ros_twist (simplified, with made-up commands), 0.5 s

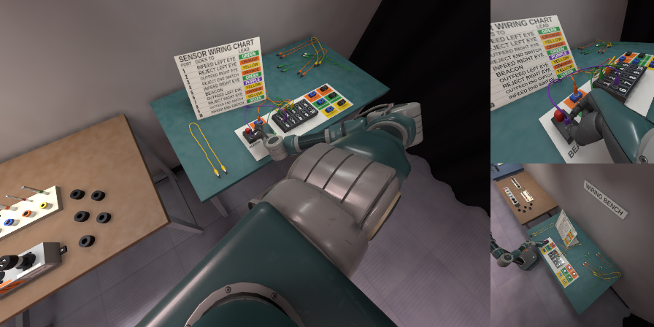R 412 -409 65, 65 21 -73, 31 -95 0, 0, tips 11 36 123, 16 57 125, 7 45 63, -10 43 56, -22 42 51. Base. Head -44 64. Camera 96 -49 720, 32 -30 -90, -70 -72 0

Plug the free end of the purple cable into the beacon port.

twist: {linear: {x: 0.000, y: 0.000, z: 0.002}, angular: {x: 0.00, y: 0.00, z: 0.00}}
gripper: {position: 0.006}
thumb: {thumb_x: -0.011, thumb_y: -0.057, thumb_z: 0.019}
index: {index_x: -0.011, index_y: 0.060, index_z: 0.023}
middle: {middle_x: 0.000, middle_y: 0.000, middle_z: 0.000}
ring: {ring_x: 0.000, ring_y: 0.000, ring_z: 0.000}
little: {little_x: 0.000, little_y: 0.000, little_z: 0.000}
cmd_vel: {linear: {x: 0.000, y: 0.000}, angular: {z: 0.000}}
head: {pan: 0.00, tilt: 0.00}
